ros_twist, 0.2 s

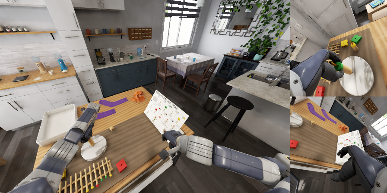R 364 -121 1192, 0 0 -100, 97 26 0, 70, tips 15 5 125, 24 90 126, 6 89 125, -10 40 66, -22 39 60. L 498 413 1043, 0 0 -100, 88 -47 -1, 23, tips 15 -27 124, 24 -65 126, 7 -65 125, -10 -43 56, -22 -42 51. Base. Head 0 37. Camera 121 0 1706, 79 0 -61, 0 -100 0

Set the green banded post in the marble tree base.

right_twist: {linear: {x: 0.000, y: 0.000, z: 0.000}, angular: {x: 0.00, y: 0.00, z: 0.00}}
right_gripper: {position: 0.070}
right_thumb: {thumb_x: 0.000, thumb_y: 0.000, thumb_z: 0.000}
right_index: {index_x: 0.000, index_y: 0.000, index_z: 0.000}
right_middle: {middle_x: 0.000, middle_y: 0.000, middle_z: 0.000}
right_ring: {ring_x: 0.000, ring_y: 0.000, ring_z: 0.000}
right_little: {little_x: 0.000, little_y: 0.000, little_z: 0.000}
left_twist: {linear: {x: 0.002, y: -0.004, z: -0.026}, angular: {x: 0.04, y: -0.04, z: 0.01}}
left_gripper: {position: 0.007}
left_thumb: {thumb_x: 0.000, thumb_y: 0.000, thumb_z: 0.000}
left_index: {index_x: 0.000, index_y: 0.000, index_z: 0.000}
left_middle: {middle_x: 0.000, middle_y: 0.000, middle_z: 0.000}
left_ring: {ring_x: 0.000, ring_y: 0.000, ring_z: 0.000}
left_little: {little_x: 0.000, little_y: 0.000, little_z: 0.000}
cmd_vel: {linear: {x: 0.000, y: 0.000}, angular: {z: 0.00}}
head: {pan: 0.00, tilt: 0.00}
